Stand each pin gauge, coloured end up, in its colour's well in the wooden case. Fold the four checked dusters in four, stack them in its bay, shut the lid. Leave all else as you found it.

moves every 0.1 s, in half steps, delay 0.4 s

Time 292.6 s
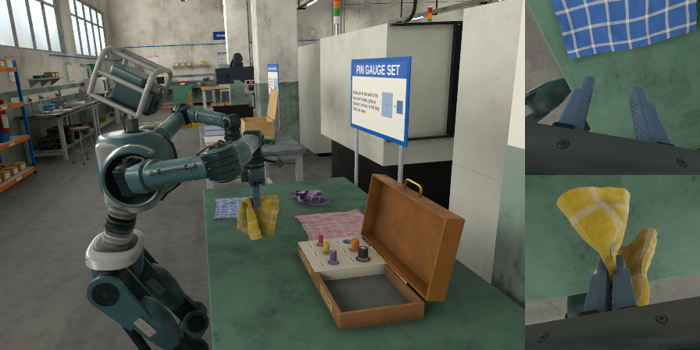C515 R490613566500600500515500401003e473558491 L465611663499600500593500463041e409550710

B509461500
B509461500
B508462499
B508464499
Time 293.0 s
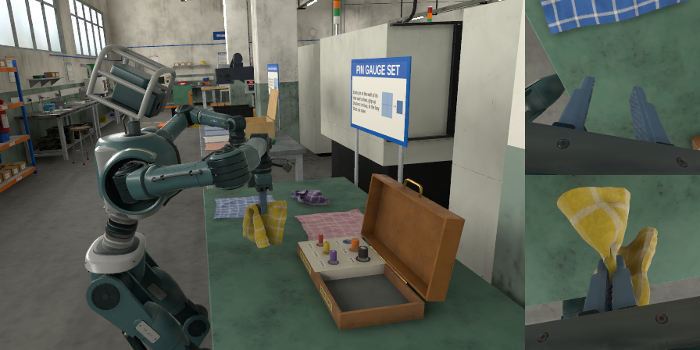C515 R496613550500600500515500401003e479558476 L471610647500600500593500463041e415550694

B508465500
B507467500
B506469500
B506473500
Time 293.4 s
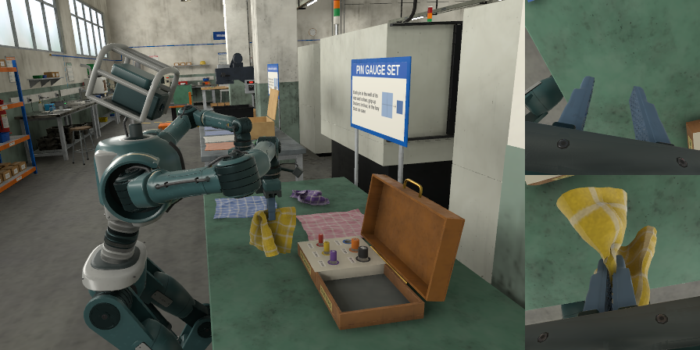C515 R502613534500600500515500401003e485558460 L477611631499600500593501463041e421550679

B506476500
B505479500
B504483500
B502487500
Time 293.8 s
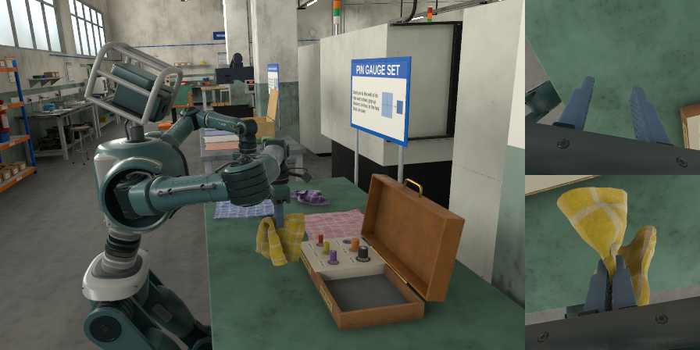C515 R507613521500600500515500401003e490558447 L482610618500600500593500463041e426550666

B502491500
B501495500
hold
hold
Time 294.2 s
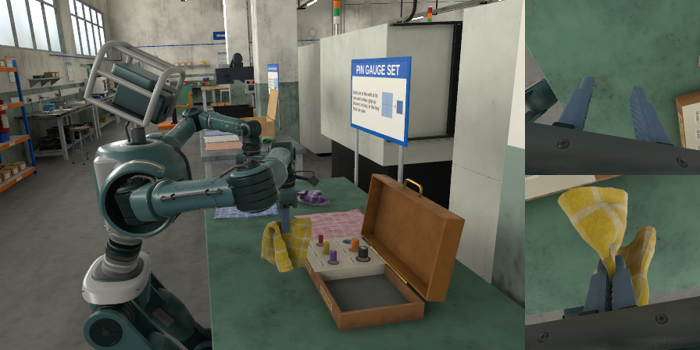C515 R510613513500600500515500401003e492558440 L486610610499600500593501463041e429550659

hold
hold
hold
hold
